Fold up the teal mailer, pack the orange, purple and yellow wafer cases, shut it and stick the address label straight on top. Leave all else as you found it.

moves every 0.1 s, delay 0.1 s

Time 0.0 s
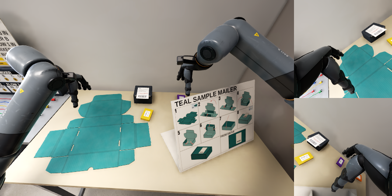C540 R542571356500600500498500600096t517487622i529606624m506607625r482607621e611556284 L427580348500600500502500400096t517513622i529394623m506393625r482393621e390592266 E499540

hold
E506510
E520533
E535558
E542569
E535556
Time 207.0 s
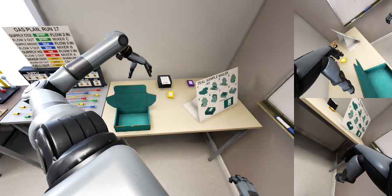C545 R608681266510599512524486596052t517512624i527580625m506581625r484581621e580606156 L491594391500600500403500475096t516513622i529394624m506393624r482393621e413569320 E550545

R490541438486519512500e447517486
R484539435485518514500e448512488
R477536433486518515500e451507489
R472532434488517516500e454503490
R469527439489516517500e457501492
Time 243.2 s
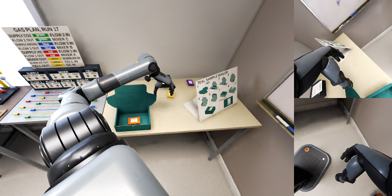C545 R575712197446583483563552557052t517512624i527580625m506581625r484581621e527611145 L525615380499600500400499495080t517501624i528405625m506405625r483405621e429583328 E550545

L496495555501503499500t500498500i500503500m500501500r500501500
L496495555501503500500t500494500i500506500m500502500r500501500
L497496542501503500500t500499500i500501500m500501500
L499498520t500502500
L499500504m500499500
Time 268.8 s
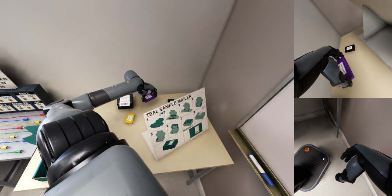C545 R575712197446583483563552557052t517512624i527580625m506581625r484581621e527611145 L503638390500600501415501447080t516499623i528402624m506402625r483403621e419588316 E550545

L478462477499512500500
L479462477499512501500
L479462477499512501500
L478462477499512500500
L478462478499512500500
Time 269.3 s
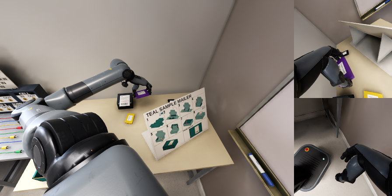C545 R575712197446583483563552557052t517512624i527580625m506581625r484581621e527611145 L490616376500600500405500469080t516499623i528402624m506402625r483403621e406578305 E550545

L478462478499512500500
L478462478499512500500
L478462477499512500500
L480464479499511500500
L488477487499507501500
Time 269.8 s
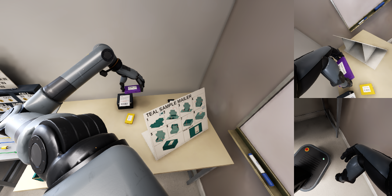C545 R575712197446583483563552557052t517512624i527580625m506581625r484581621e527611145 L479596364500600500400501490080t516499623i528402624m506402625r483403621e403578298 E550545

L495492496
hold
hold
hold
hold
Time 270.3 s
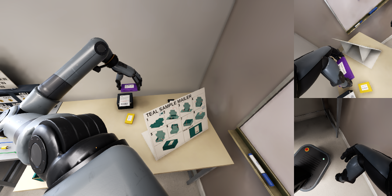C545 R575712197446583483563552557052t517512624i527580625m506581625r484581621e527611145 L477594363499600500400499492080t516499623i528402624m506402625r483403621e403577298 E550545

B498500500
B491500501
B482500501
B472500502
B463500502
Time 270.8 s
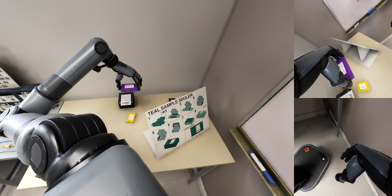C545 R574713197446583483563553557052t517512624i527580625m506581625r484581621e526611144 L477594363499600499400499492080t516499623i528402624m506402625r483403621e402577297 E550545

B455500503
B448500503
B442500504
B437500504
B433500504
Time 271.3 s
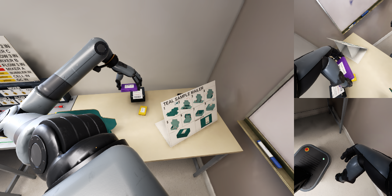C545 R575713197446583483563553557052t517512624i527580625m506581625r484581621e526611144 L477594363499600499400499492080t516499623i528402624m506402625r483403621e402577298 E550545

B432500504
B431499504
B432499504
B435500502
B439500501
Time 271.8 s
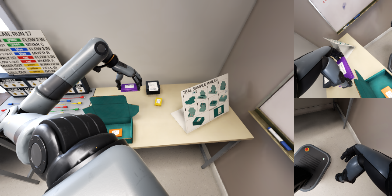C545 R575712197447583484563552557052t517512624i527580625m506581625r484581621e527611145 L477594363500600500400500492080t516499623i528402624m506402625r483403621e403577298 E550545

B443500502
B449500503
Lt502482500i499510502r500503500 B457500502
L502500501 B466500502
B475500502
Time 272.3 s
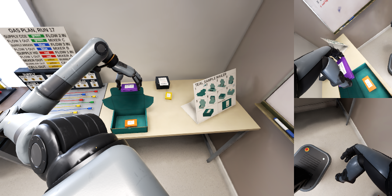C545 R576712198447583484564552557052t517512624i527580625m506581625r484581621e528611146 L478594363500600500400500492080t517499623i528402625m506402625r483403621e404577299 E550545

B484500501
hold
hold
hold
hold
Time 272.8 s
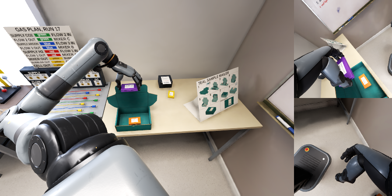C545 R575712197446583483563552557052t517512624i527580625m506581625r484581621e527611145 L477594363499600500400499492080t517499623i528402625m506402625r483403621e403577298 E550545

hold
hold
hold
Lt500482500i500511501r500504501
hold
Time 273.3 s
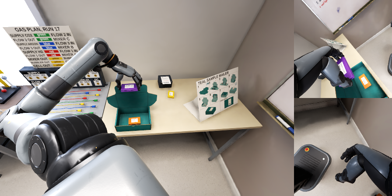C545 R575712197446583483563552557052t517512624i527580625m506581625r484581621e527611145 L477594363500600500400500492080t517499623i528402625m506402625r483403621e403577298 E550545

hold
L500522499
L500544499i500511502r500503500
L499553499
L500553499
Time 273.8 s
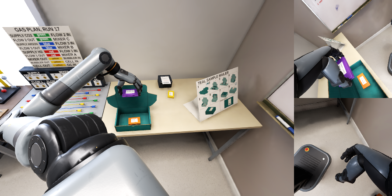C545 R575712197446583483563552557052t517512624i527580625m506581625r484581621e527611145 L477609363499600499400499492080t517499623i528402625m506402625r483403621e403581294 E550545

L500553498e500509488
L500552498e501508490
L500552498501500499500e503510492
L500552499
L500553500
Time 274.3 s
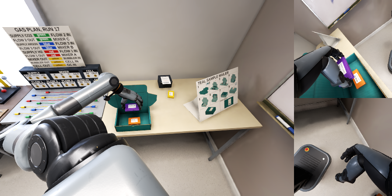C545 R575713197446583483563552557052t517512624i527580625m506581625r484581621e527611145 L477638363500600500400500492080t517499623i528402625m506402625r483403621e404587290 E550545

L500552501
L500552501
L500550502
L500538502
L500526501
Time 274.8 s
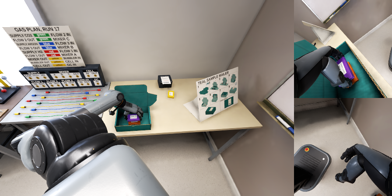C545 R575712197446583483563552557052t517512624i527580625m506581625r484581621e527611145 L477665363500600499400500492080t517499623i528402625m506402625r483403621e410595290 E550545

L500516500
L500511500
L500506500
hold
hold
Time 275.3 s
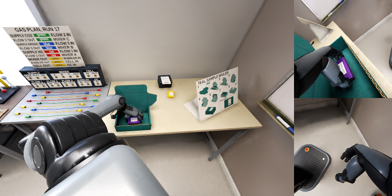C545 R575713197446583483563552557052t517512624i527580625m506581625r484581621e527611145 L477670364500600501400500492080t517499623i528402625m506402625r483403621e411597291 E550545

Lt501486501i500508501m500503500
Lt500495500i500503500m500501500r500501500
Lt500501500i500499500m500499500r500499500
Lt500501500i500498500m500498500r500498500
Lt500501500i500498500m500498500r500498500
Lt500502500i500498500m500497500r500497500
Lt500506500i500497500m500494500r500495500
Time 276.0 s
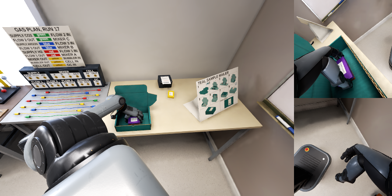C545 R575712197446583483563552557052t517512624i527580625m506581625r484581621e527611145 L477670364500600500400500492085t516501623i529400624m506400625r483401621e411597290 E550545

Lt500510499i500495499m500494500r499494500
Lr500497500
Lt501504500i500499500m500500499
Li500501501m500502500
hold
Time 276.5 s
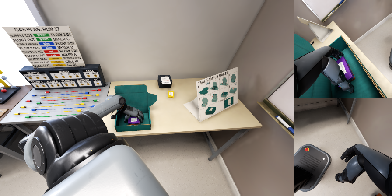C545 R575712197446583483563552557052t517512624i527580625m506581625r484581621e527611145 L477670364500600500400500492096t517512622i529394624m506395624r482395621e411597290 E550545

R502498502500500499500t500498500i500502500m500502500r500502500 L500497500
R514488513501499496500 L500484500
R527478525501499492500i500502500m500502500r500502500 L500470499t500498501i500499500m500501500r500501500
R533473531502499490500t500498500i500503500m500502500r500503500 L500460498t500496501i500501500
R532472531502499491500t500498500m500502500 L501455496t500498501m500502500r500503500
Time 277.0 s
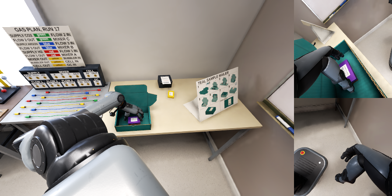C545 R585705206455588484568545558056t516511624i527583625m506583624r484583621e529613147 L477659363500600500400500492096t517510623i529398625m506396625r482396621e408593289 E550545

R533472531502499491500t500497500i500503500m500503500r500503500 L503455495t500497501m500501500
R533473531502499490500 L505459495t500493502i500503501m500502500r500505500
R533473531502499490500t500496500i500503500m500504500r500503500 L507469497t500497500i500503500m500504500
R533472531502498490500m500502500 L508478499t500498500i500502500m500501500r500505500
R532471531502499491500t500496500i500504500m500504500r500504500 L508482500500499500500t500502499i500499499m500501500
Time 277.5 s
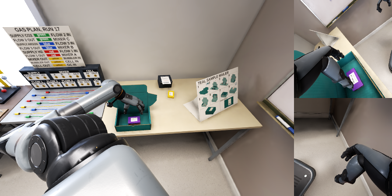C545 R603690223472595487573530561065t516506624i527587625m506588624r484587621e537617153 L480639361500600500400500492086t517504624i528402625m506400625r483402621e405588289 E550545

R530470530502499491500 L509483499t500497500i500503500m500505500r500505500
R527466529502499491500t500496500i500504500m500504500r500504500 L510483499500499500500t500496500i500504500m500505500
R524463527502499492500 L510482499i500504500m500505500r500505500
R521461524502499493500t501495500i500505500m500505500r500505500 L510482499499499500500t499497500i500504500m500505500
R517459522502500494500i500503500m500503500r500503500 L510483499t499497500i500504500m500505500r500505500
